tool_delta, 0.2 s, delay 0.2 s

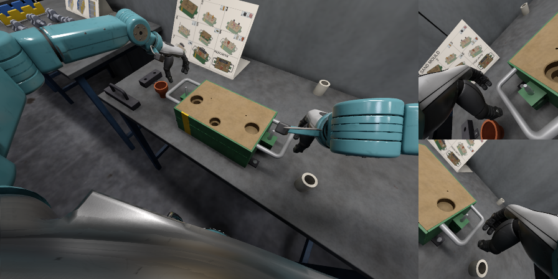R 232 364 229, 0 100 1, 47 -1 88, 24, tips 15 27 124, 24 67 125, 6 66 125. L -122 398 561, 0 100 1, -63 1 -78, 58, tips 15 -11 124, 24 -83 125, 7 -84 125. Base. Camera 527, 0 84 55, 100 0 0

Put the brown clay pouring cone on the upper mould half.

R424534473501500483499t500500501m500500500 L425533533500500511515t500508500i500493500m500492500 B500500500
